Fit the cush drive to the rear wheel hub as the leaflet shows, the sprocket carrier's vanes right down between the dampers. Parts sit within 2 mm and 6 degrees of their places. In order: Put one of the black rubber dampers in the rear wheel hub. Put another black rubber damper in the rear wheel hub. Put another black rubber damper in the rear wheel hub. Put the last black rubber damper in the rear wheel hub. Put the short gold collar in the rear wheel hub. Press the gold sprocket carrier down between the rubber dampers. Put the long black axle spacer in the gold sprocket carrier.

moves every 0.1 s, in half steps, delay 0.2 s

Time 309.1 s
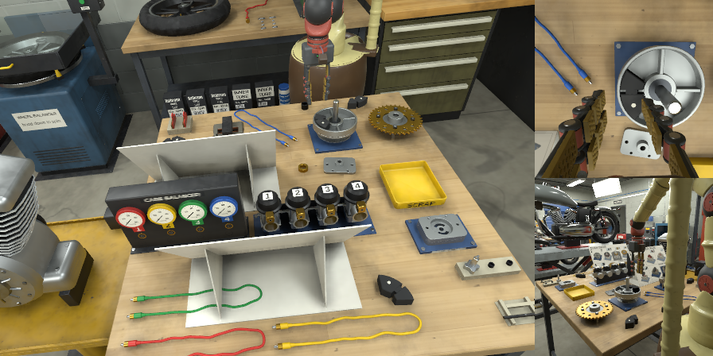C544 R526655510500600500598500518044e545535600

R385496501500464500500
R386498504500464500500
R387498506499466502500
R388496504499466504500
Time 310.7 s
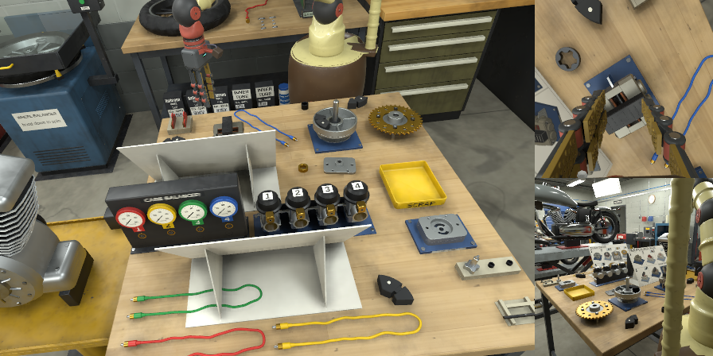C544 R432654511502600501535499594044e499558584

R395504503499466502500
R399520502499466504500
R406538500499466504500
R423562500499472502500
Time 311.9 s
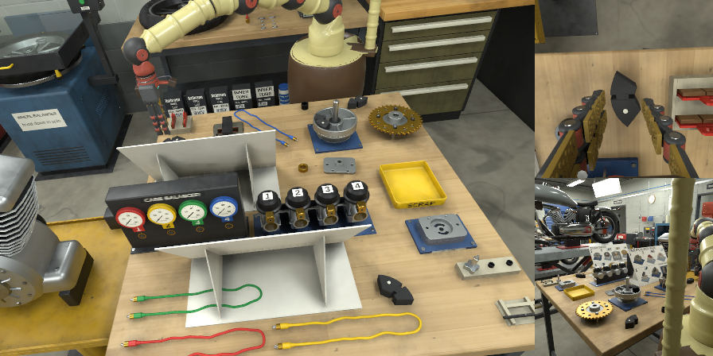C544 R392681511501600500491500600044e473596576

hold
R504496501
R504496501
hold
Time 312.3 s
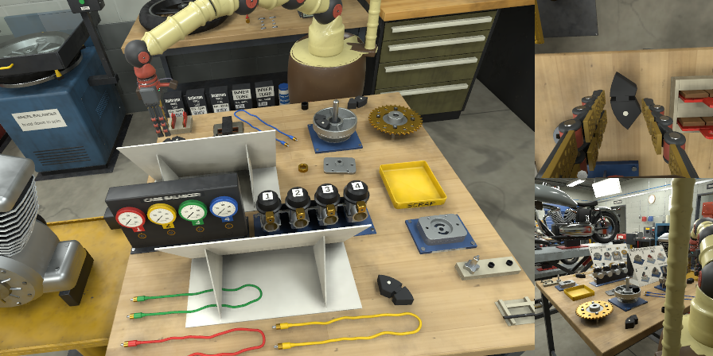C544 R392682511501600500491500600044e473596576

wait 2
R508496503
R510496501
hold
R506494502
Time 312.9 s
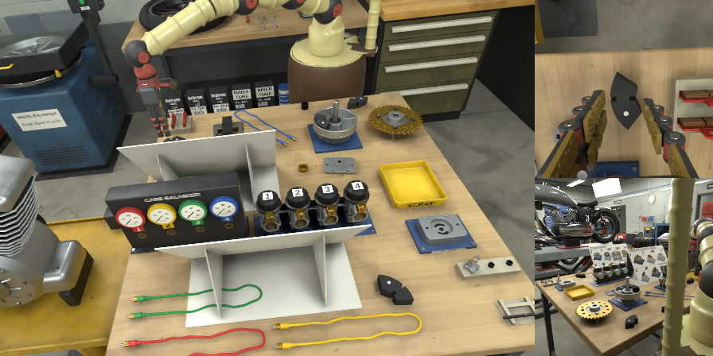C544 R392682511501600500491500600044e473595576

hold
hold
R505516504499500502514
R507536505
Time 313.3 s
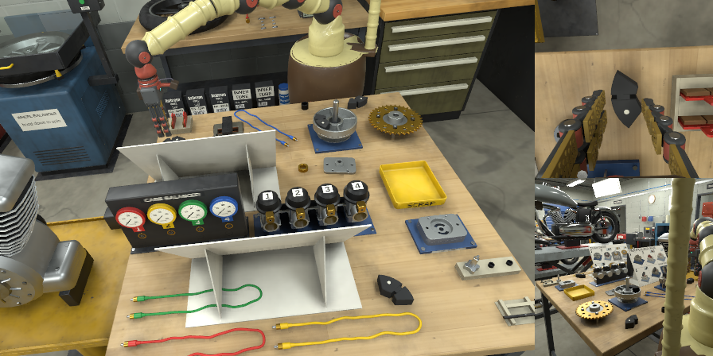C544 R393682511501600500491500600044e474595576

R508548503
R506544502
R504534501
R503520503
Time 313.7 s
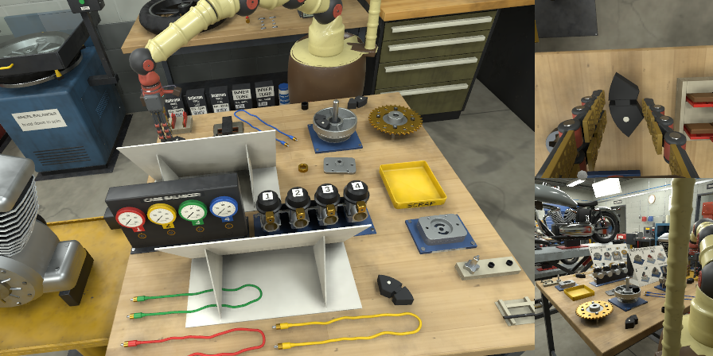C544 R393691511500600500491500600050e473598576

hold
hold
R504494501
hold
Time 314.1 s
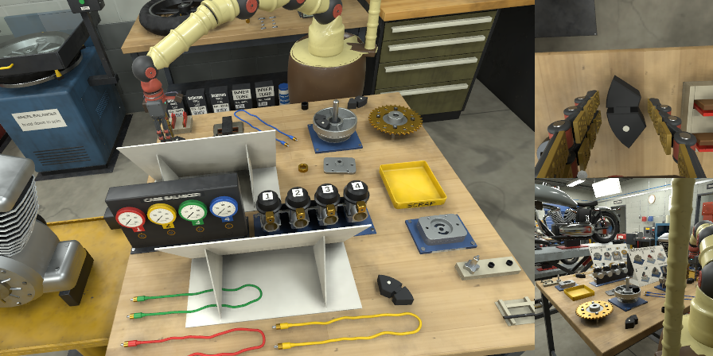C544 R393694511500600500491500600058e473599576

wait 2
R505496504500500500460
R505496504500500500460
R504496501500500500460
hold
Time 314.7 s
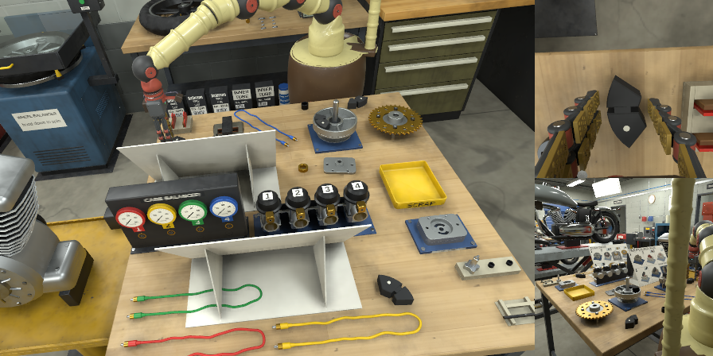C544 R393694511500600500491500600058e473599576

hold
R503496503500500500460
R505496504500500500460
R503496503500500500490
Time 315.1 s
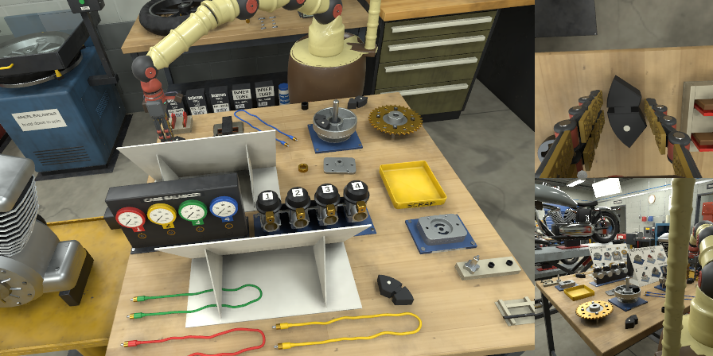C544 R393694511500600500491500600042e473600575

R504496501500500500490
R504496501500500500490
hold
hold
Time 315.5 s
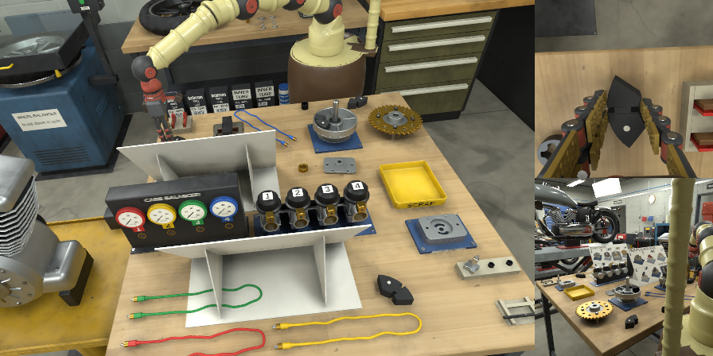C544 R393694511500600500491500600040e473600575

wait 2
R505474504
R505448504
R503412503
R505392504
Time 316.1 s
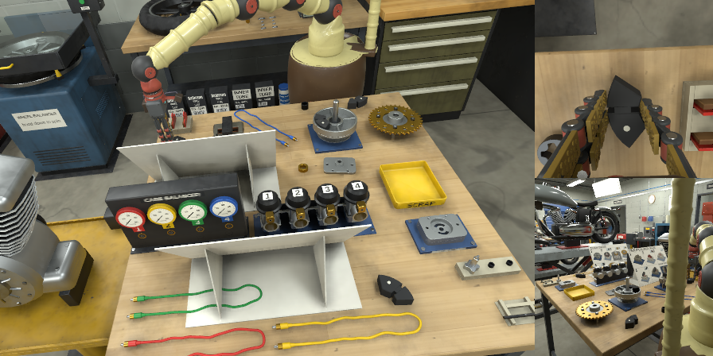C544 R393692511500600500491500600040e473597576

R504382501
R508384503500496500500
R522388504500486500500
R540396506500474500500
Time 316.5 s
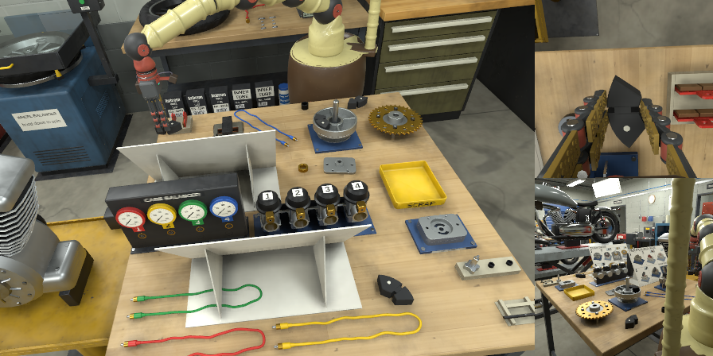C544 R393671511500600500491500600040e475589577

R569424510500460500500
R591452512500450500500
R606476513502444501500
R611488510502438501500
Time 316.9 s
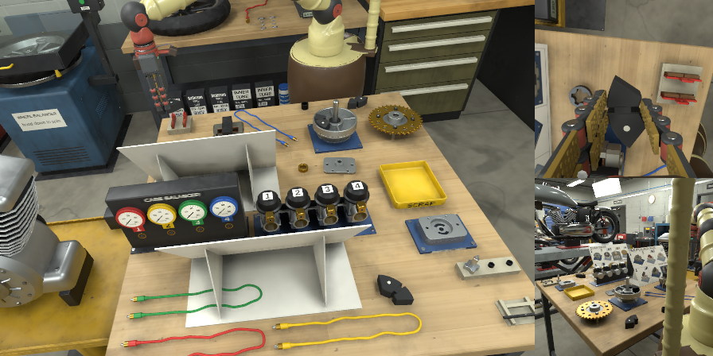C544 R403653512500600500469500595040e486571582

R613496511501436498500
R613496511501438498500
R614494513501438498500
R614494513501436498500
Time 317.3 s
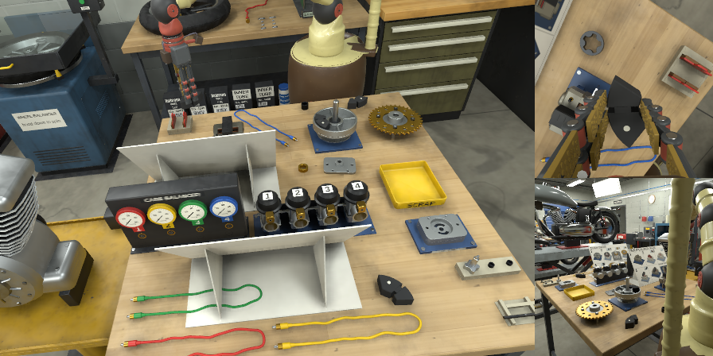C544 R426651514499600500430500572040e501555587

R615494512501436498500
R615496512501438498500
R615496512503438499500
R615496512501438498500
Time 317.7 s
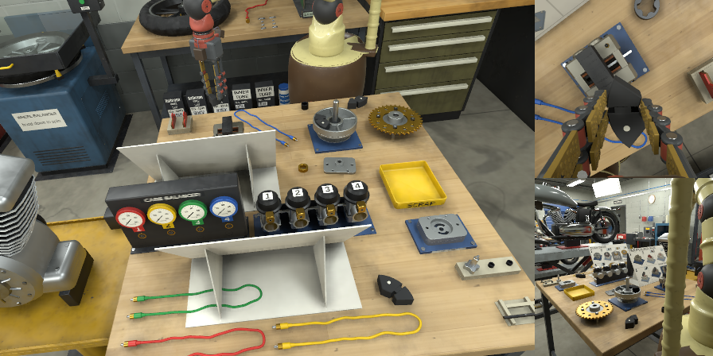C544 R450651516500600500405500533040e515544593

R615496512501436498500
R615494512501436498500
R613494511500438500500
R613496511501438498500
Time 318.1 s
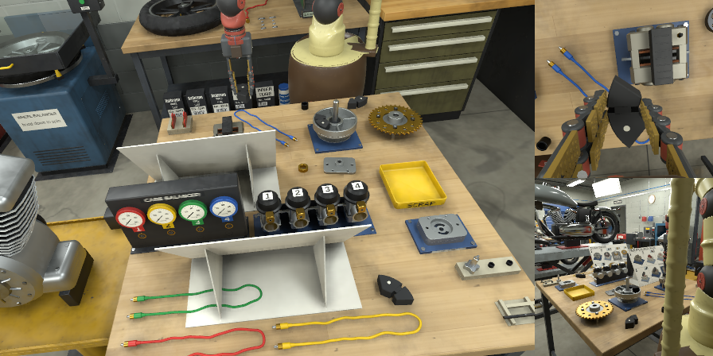C544 R474651518500600500401500486040e528538599

R613496511501436498500
R612496513501436498500
R612496513501438498500
R612496513501438498500
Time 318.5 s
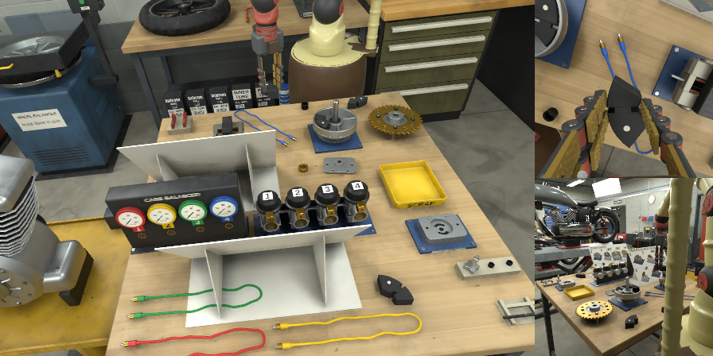C544 R498651520499600500418499443040e539533606

R613496511501436498500
R612496513501436498500
R610500512501438498500
R609504511499438496500
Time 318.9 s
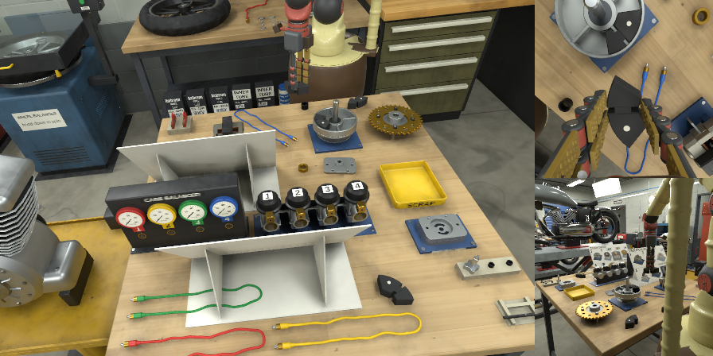C544 R522651522499600500452500412040e548531612

R592530510499442496500
R568558507499448497500
R538578505501464498500
R513574500501478498500
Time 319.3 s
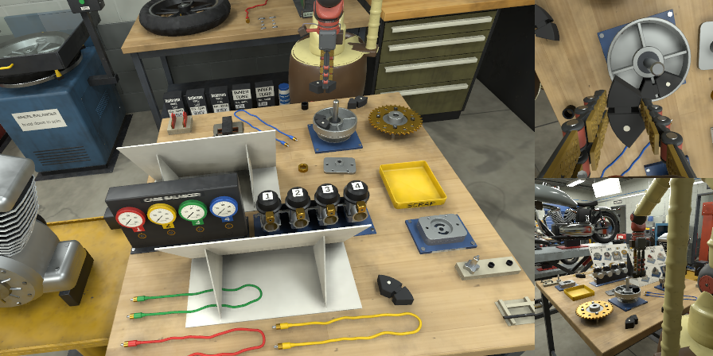C544 R543656524499600500494500400040e552531612

R499554502
R497532503498496499500
R499512504
hold
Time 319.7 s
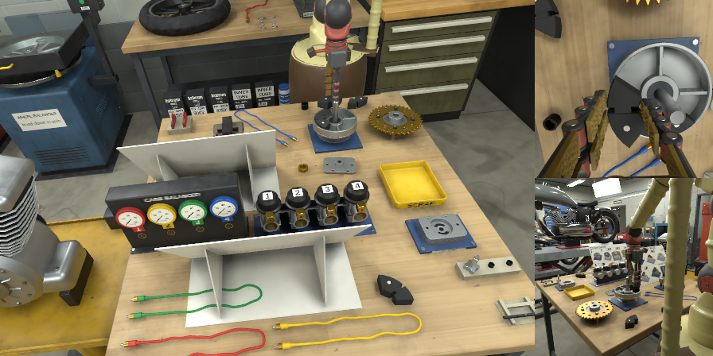C544 R546670524500600501509501400040e552535605

hold
hold
hold
hold
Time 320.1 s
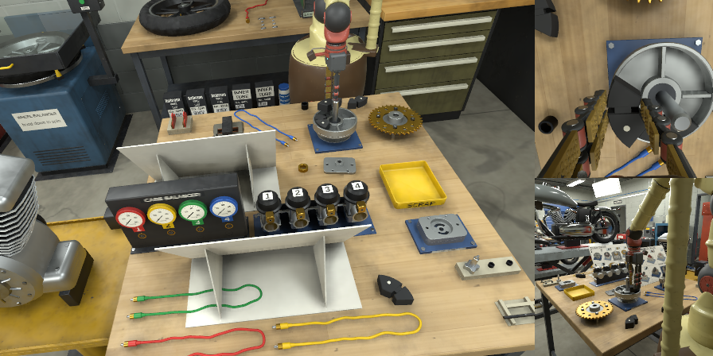C544 R546671524500600500509500400040e552535605

R497496503
R494498504
R493498502
hold
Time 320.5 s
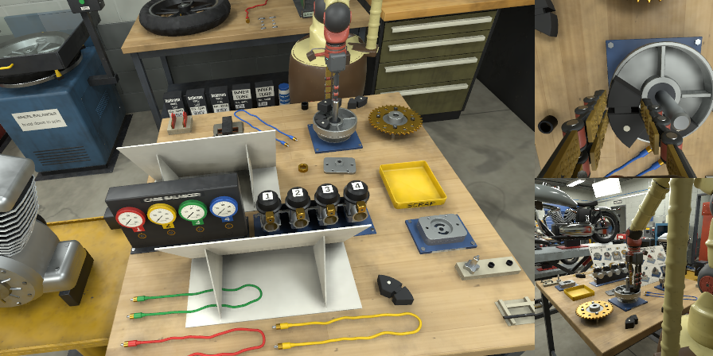C544 R546671524500600501509500400040e552535605

hold
R499496504
hold
R499498502
R501502498
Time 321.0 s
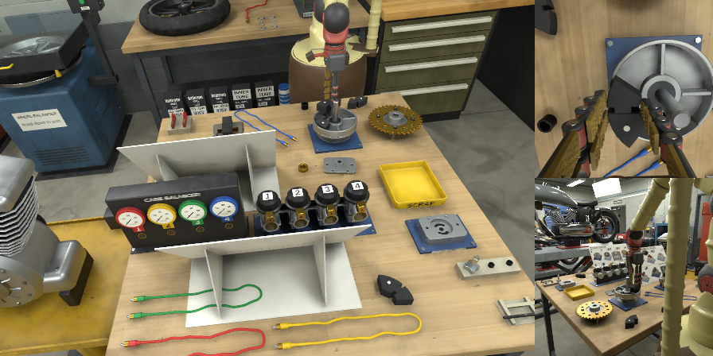C544 R545671524500600501509501400040e552535605

R501504496
R501506496
R500506500
R499506502
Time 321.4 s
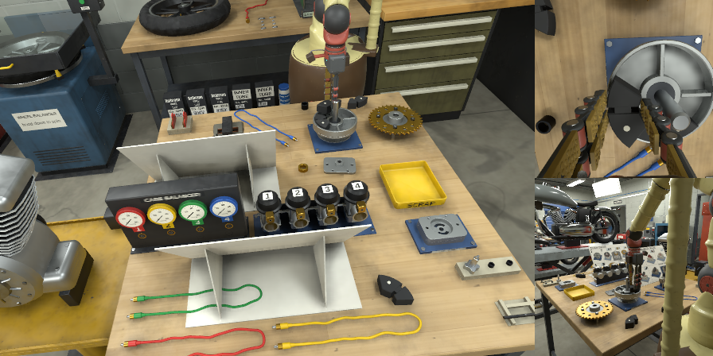C544 R545673523500600501509501400040e552536603

R499506502
R499506502
R499508504
R499508504
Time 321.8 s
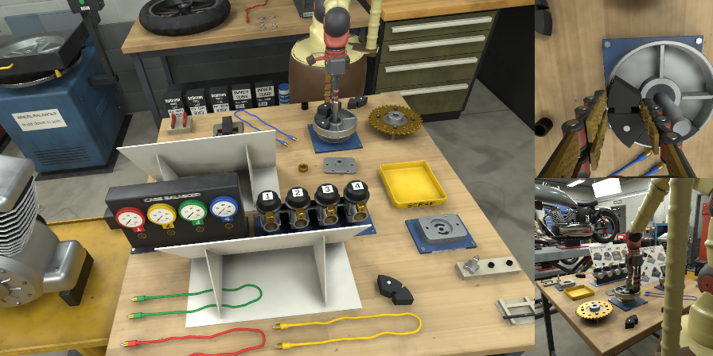C544 R546675523500600501509501400040e552537602

R497508503
R497508503
R497508503
R497508503499500502500
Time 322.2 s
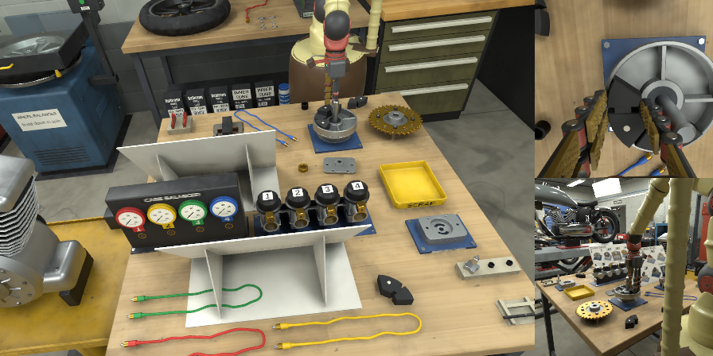C544 R546677523500600501509501400040e552537600

hold
hold
hold
R497498503500500500515
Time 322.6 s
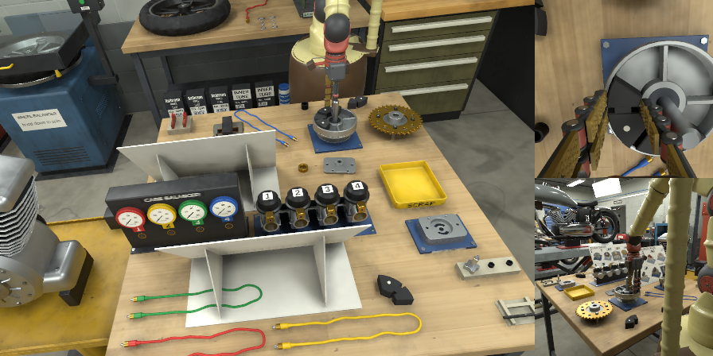C544 R546679523500600501509501400040e552538600

R497498503499500502504
hold
hold
R499492502
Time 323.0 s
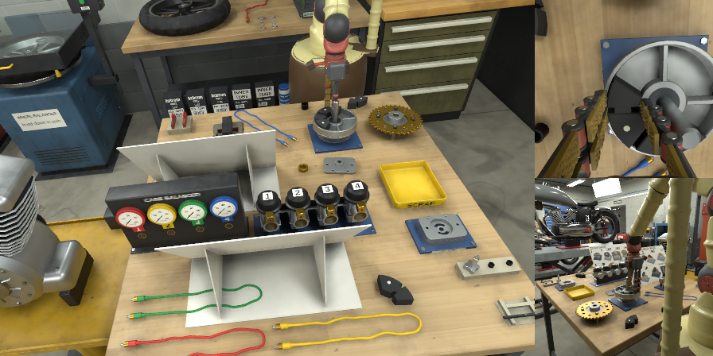C544 R546679523500600500509501400041e552538600

R501476504
R500452506
R501424509
R506408508
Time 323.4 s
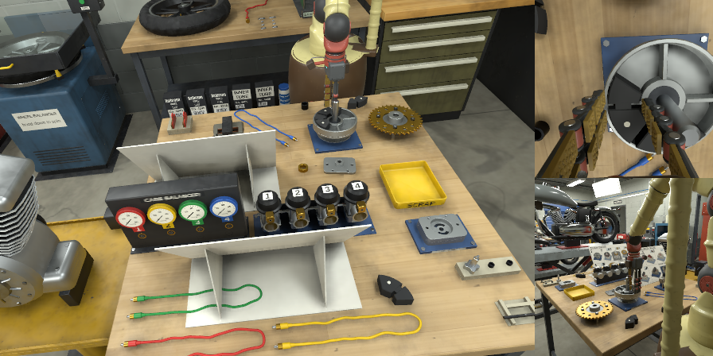C544 R545676523499600500509500400044e552536603

R523406508501498498500
R545420505501496498500
R570448502500494500500
R581472499500494500500
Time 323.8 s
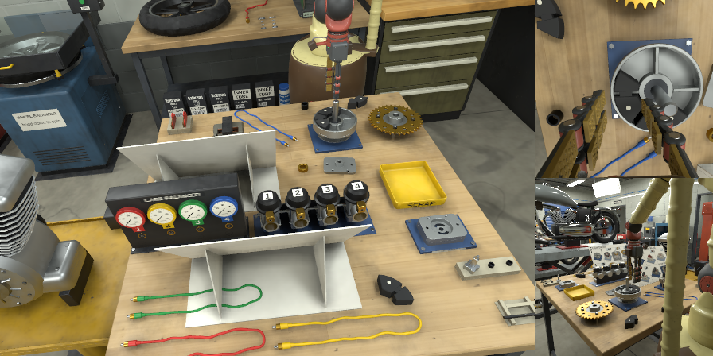C544 R549658525500600500510500400044e554531613

R577490500
R558494499501496498500
R538496501
R521496501
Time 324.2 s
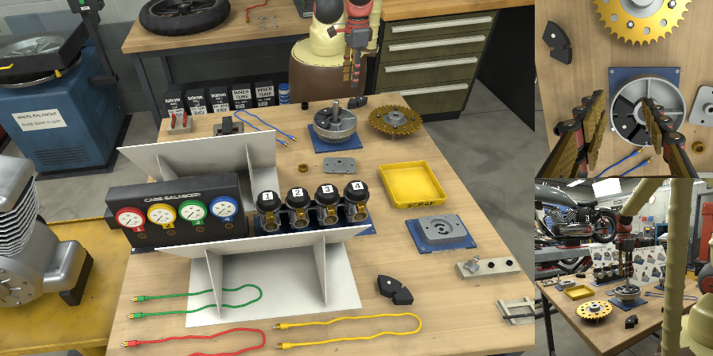C544 R564653524499600500513500401044e558530614

R508498503
hold
hold
hold
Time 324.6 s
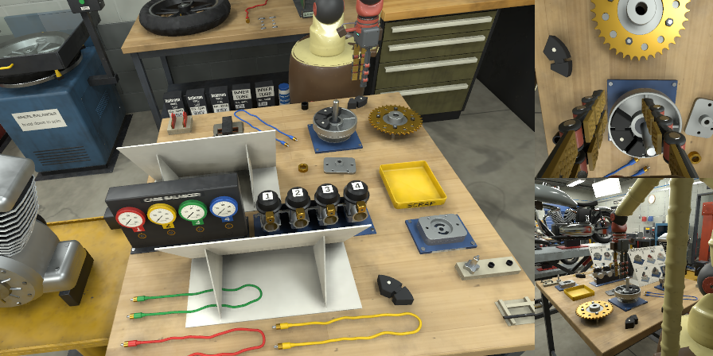C544 R568653524499600500514500401044e558530614

B498502497
B495505491
B492509485
R502496505 B489513480
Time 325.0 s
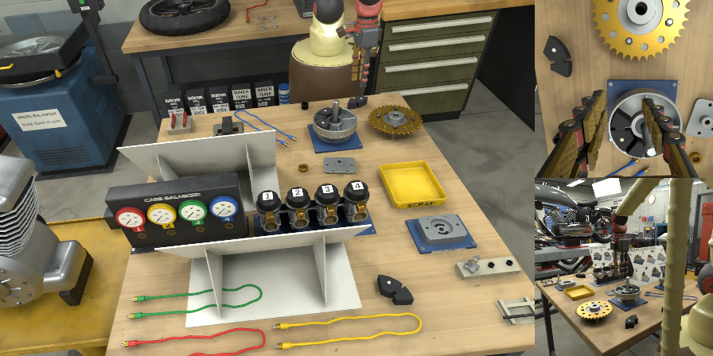C544 R568653524500600500513500401044e559530614

B486516475
B483519470
B480523465
B478526460
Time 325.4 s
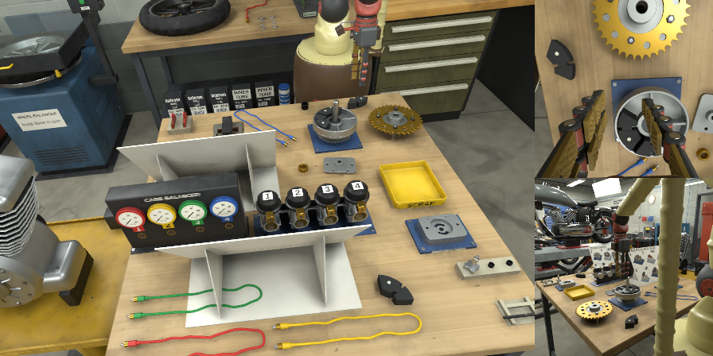C544 R568653527500600500506500400044e565530617

B476529456
B473532452
B471534448
B470536444
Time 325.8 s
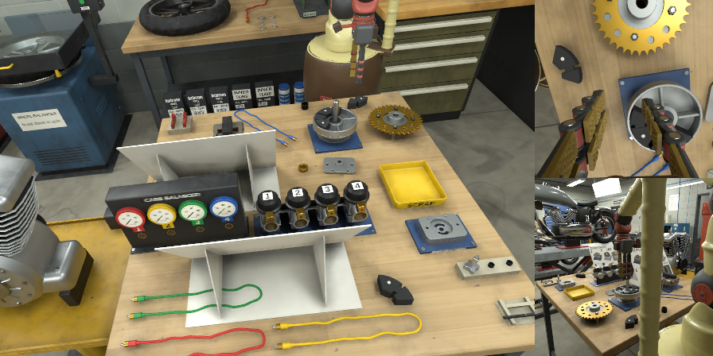C544 R567653531500600500493500400044e576530622

B468539441
B467541439
B466542437
B465543435
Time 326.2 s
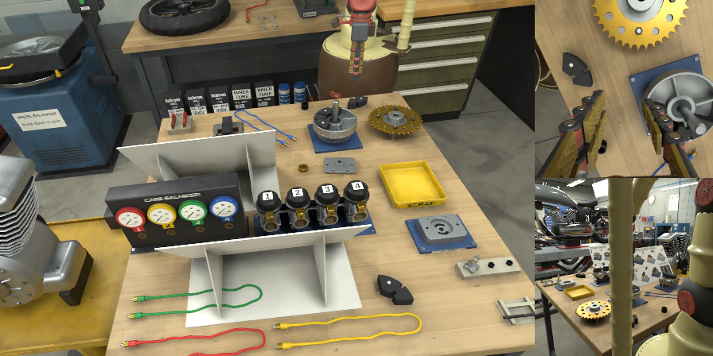C544 R567653538500600500476500403044e591530625

B464544433
B463545432
B463545432
B463545432
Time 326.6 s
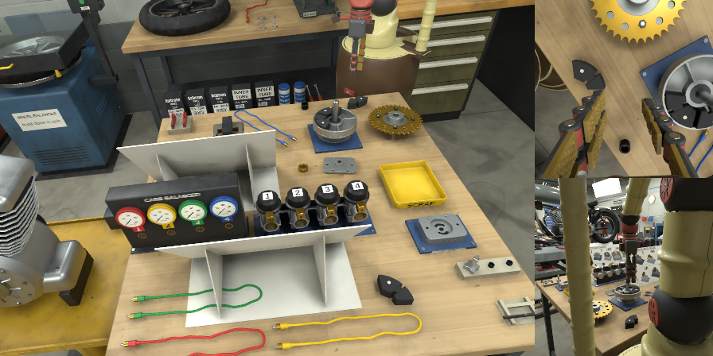C544 R568653545500600500458500409044e608530626

B464545432
B464545433
B465544435
B466542437
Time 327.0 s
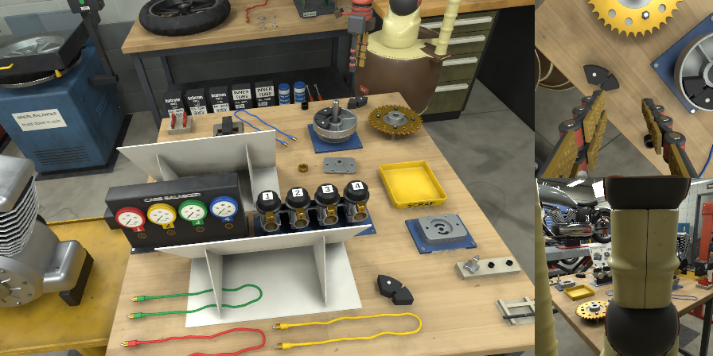C544 R570653552500600500441500419044e626530623

B467540439
B468538441
B470536444
B472534448
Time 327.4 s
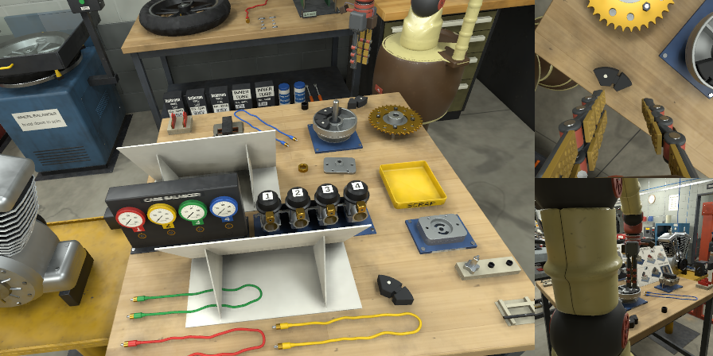C544 R574653558500600500427500431044e641530618

B474532452
B476529456
B478526461
B480522466
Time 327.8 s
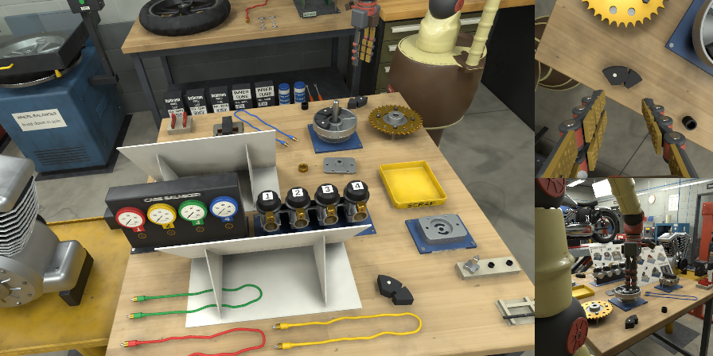C544 R577653562500600500418500442044e652530612

B483519470
B486516475
B489512481
B493509487
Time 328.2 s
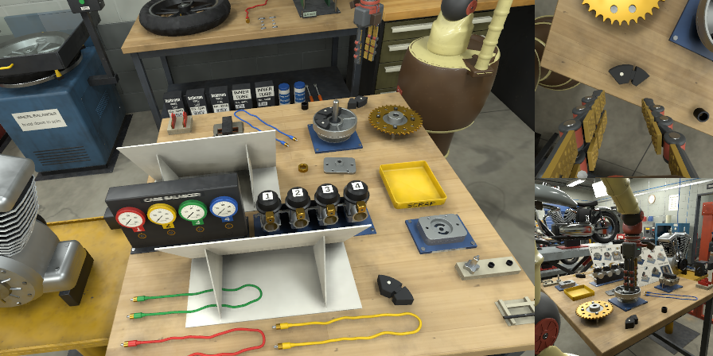C544 R580653564500600500413500450044e659530607

B496505492
B498503497
B499503499
B499506500
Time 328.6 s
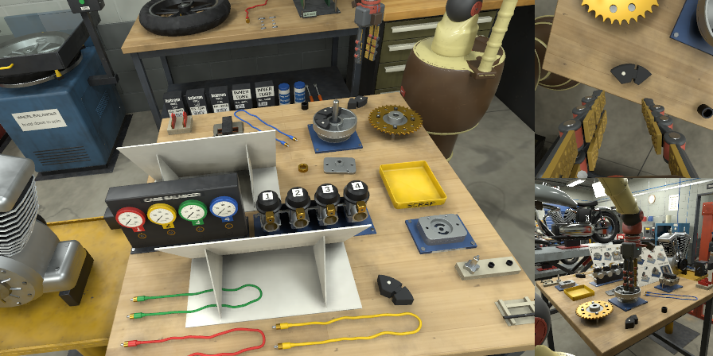C544 R580653565500600500412500452044e661530605

B499511500
B498516499
B498521499
B497525499
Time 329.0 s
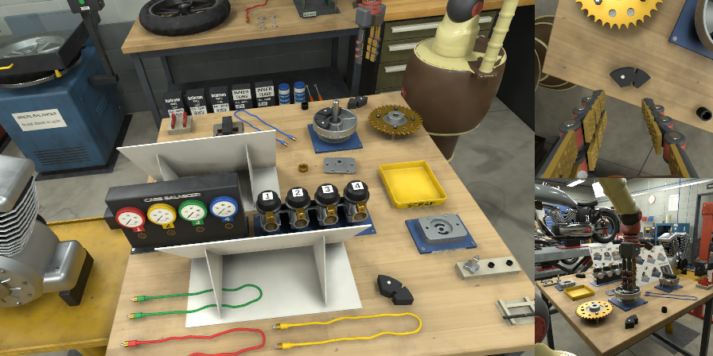C544 R581653561500600500412500453044e662530601

B496529499
B496532499
B495536498
B495540498
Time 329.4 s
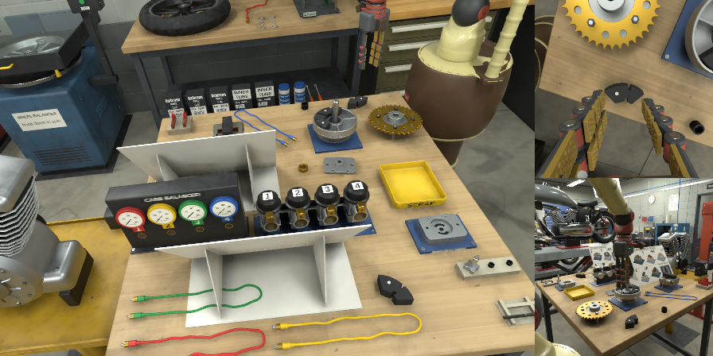C544 R582653549500600500412500453044e663530589

B494544498
B494547498
B494550498
B493552498
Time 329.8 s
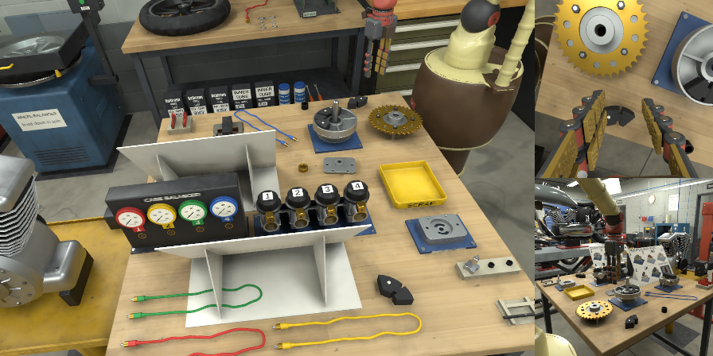C544 R584653532500600500412500453044e665530571

B493554498
B493556498
B492558498
B492560497
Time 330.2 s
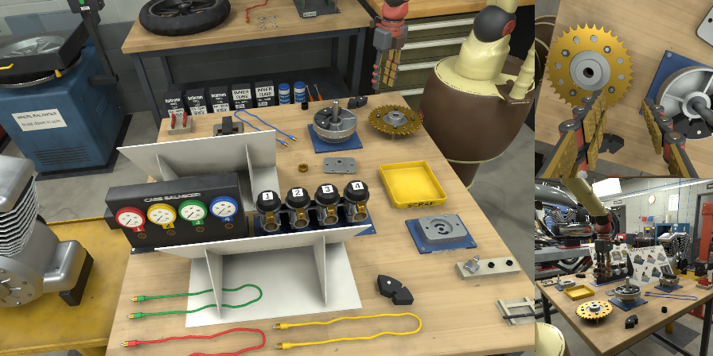C544 R586653510500600500411500454044e668530549

B492561497
B492561497
B492561498
B492562498
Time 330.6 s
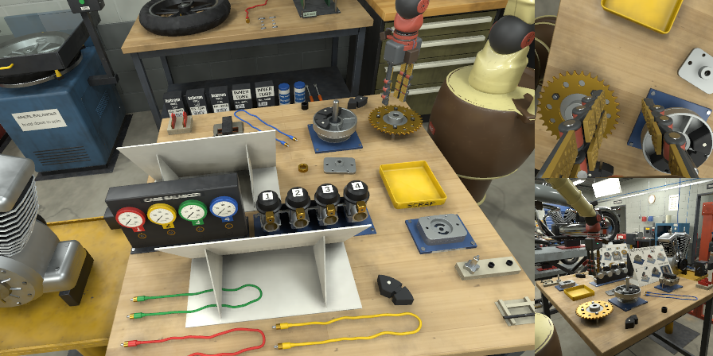C544 R589653485500600500411500455044e671530524

B492561497
B492560497
B493560497
B493559498
